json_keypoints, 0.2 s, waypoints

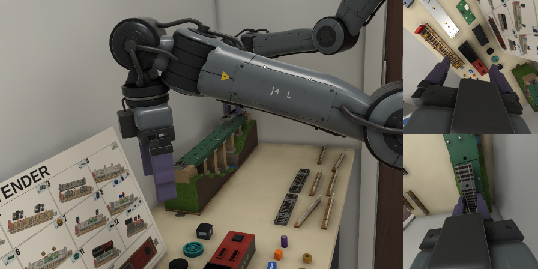R 541 -493 166, 0 0 -100, 98 -18 0, 29. L 489 262 265, 0 0 -100, 57 -82 0, 94. Base. Camera 237 781 516, 30 -90 -31, -95 -29 -9
{"right": {"points": [541.6, -492.6, 286.4, 517.2, -488.3, 166.5, 565.2, -497.0, 166.3]}, "left": {"points": [488.8, 261.3, 384.7, 521.7, 214.9, 264.6, 456.4, 308.4, 264.8]}, "base": [0.0, 0.0, 0.000]}

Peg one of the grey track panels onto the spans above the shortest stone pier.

{"right": {"points": [547.5, -492.4, 277.4, 529.2, -490.0, 157.3, 567.0, -494.9, 157.5]}, "left": {"points": [488.6, 261.1, 384.6, 521.5, 214.7, 264.6, 456.2, 308.1, 264.7]}}
